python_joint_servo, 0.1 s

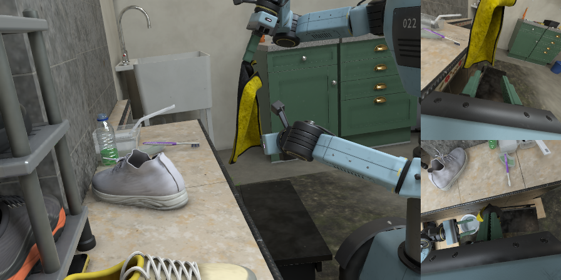R joints 80 55 -54 126 -105 105 63, 429 -243 948, 46 0 -89, -1 -100 0, 3. L joints 26 12 -44 93 -97 52 -56, 407 -115 734, 4 -96 -27, -100 -4 0, 45. Torso joints 120. Camera 677 831 1048, -10 -95 -29, -98 14 -11
right.servo_j([1.389, 0.952, -0.941, 2.207, -1.836, 1.838, 1.104])
right.gripper.move(0.003)
left.servo_j([0.461, 0.203, -0.760, 1.631, -1.697, 0.907, -0.982])
left.gripper.move(0.045)
torso.move(0.120)

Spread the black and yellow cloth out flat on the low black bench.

right.servo_j([1.398, 0.951, -0.948, 2.205, -1.831, 1.835, 1.106])
right.gripper.move(0.002)
left.servo_j([0.461, 0.197, -0.764, 1.623, -1.702, 0.901, -0.984])
